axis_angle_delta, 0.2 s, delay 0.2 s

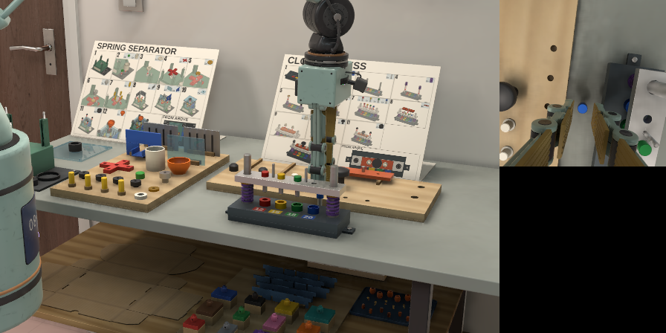R 732 81 85, -1 0 -100, -52 -85 1, 29. Base. Camera 387 -1381 579, 12 94 -30, 99 -13 0

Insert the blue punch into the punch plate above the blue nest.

position: 0.0 0.0 -0.4; rotation: 0.46 -0.89 0.01 0.4
base: 0.0 0.0 0.0
